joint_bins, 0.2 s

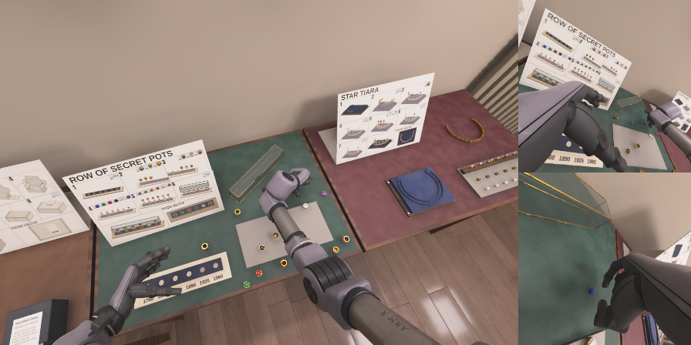R joints 28 -7 41 -53 -60 49, 568 -299 34, -25 -36 -90, 85 -52 -3, 12, tips 16 28 109, 23 65 110, 5 44 75, -11 40 67, -27 38 60. L joints -26 23 135 51 -51 51, 369 170 237, 9 -90 -43, -95 -20 22, 96, tips 15 12 123, 26 -105 124, 5 -106 125, -16 -106 122, -40 -102 103. Torso joints 581. Base. Head -17 60. Camera 223 -20 877, 47 -15 -87, -30 -96 0

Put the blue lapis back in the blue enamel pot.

131 127 122 122 130 135 32 128 128 128 128 128 128 128 128 128 128 128 128 128 128 128 128 128 128 128 128 128 255 128 128 128 128 128 128 128 128 128 128 128 128 128 128 128 128 128 128 128 128 128
